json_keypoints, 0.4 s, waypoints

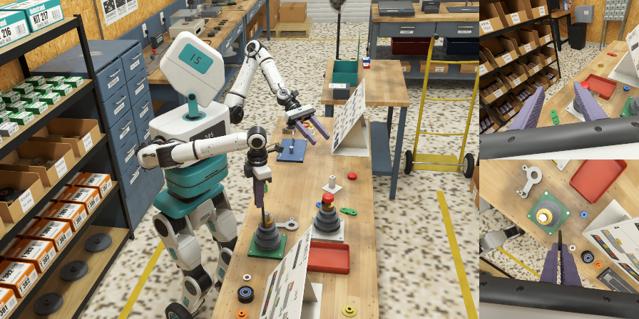R 548 -154 264, -1 -2 -100, 88 -47 0, 6. L 519 265 326, 88 -23 -42, -25 -97 0, 60. Base. Camera 1400 -1097 1203, -60 61 -51, 74 67 -7
{"right": {"points": [549.3, -152.4, 384.3, 536.3, -148.2, 264.4, 559.6, -160.6, 264.3]}, "left": {"points": [413.8, 292.4, 375.8, 509.3, 226.1, 325.7, 529.5, 303.8, 325.8]}, "base": [0.0, 0.0, 0.000]}

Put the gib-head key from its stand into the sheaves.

{"right": {"points": [509.7, -105.4, 421.3, 501.4, -99.4, 301.3, 512.5, -116.0, 301.4]}, "left": {"points": [413.7, 292.6, 375.7, 509.1, 226.3, 325.7, 529.4, 304.0, 325.8]}}
